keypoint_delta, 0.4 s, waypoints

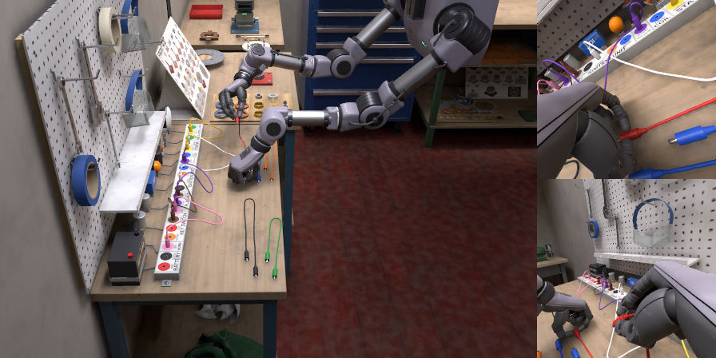R -105 862 1656, 18 66 -73, -83 -30 -47, 3, tips 15 36 124, 21 55 125, 5 54 125, -12 43 56, -28 40 51. L -72 1002 1457, 8 100 0, 97 -8 23, 2, tips 15 -34 108, 22 -57 109, 5 -44 74, -11 -40 66, -27 -38 59. Base. Camera 1000, 0 56 83, 100 0 0

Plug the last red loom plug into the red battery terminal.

R500500500497499498504502502t502517494i499490496m500493496r500500500l500500500 L501493500496501499505501501t501495497i500505497m500500497r500500497l500500497 B500500500
